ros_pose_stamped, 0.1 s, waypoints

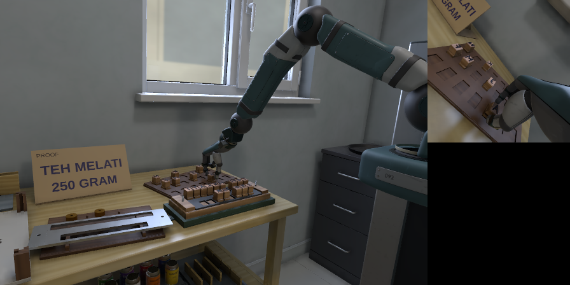R 187 -607 41, -4 -1 -100, 23 -97 0, 17, tips 15 24 124, 15 69 126, 6 44 74. Base. Camera 760 213 365, -56 -80 -20, -82 56 5
pose: {position: {x: 0.1865, y: -0.6071, z: 0.0406}, orientation: {x: 0.993, y: 0.117, z: -0.019, w: 0.001}}
gripper: {position: 0.0170}
thumb: {thumb_x: 0.0150, thumb_y: 0.0244, thumb_z: 0.1245}
index: {index_x: 0.0153, index_y: 0.0691, index_z: 0.1256}
middle: {middle_x: 0.0064, middle_y: 0.0437, middle_z: 0.0743}
base: {forward: 0.0000, left: 0.0000, turn_left: 0.000}

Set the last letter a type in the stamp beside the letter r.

pose: {position: {x: 0.1866, y: -0.6073, z: 0.0351}, orientation: {x: 0.993, y: 0.116, z: -0.020, w: 0.002}}
gripper: {position: 0.0085}
thumb: {thumb_x: 0.0150, thumb_y: 0.0301, thumb_z: 0.1245}
index: {index_x: 0.0153, index_y: 0.0622, index_z: 0.1257}
middle: {middle_x: 0.0063, middle_y: 0.0430, middle_z: 0.0740}
base: {forward: 0.0001, left: 0.0000, turn_left: 0.000}
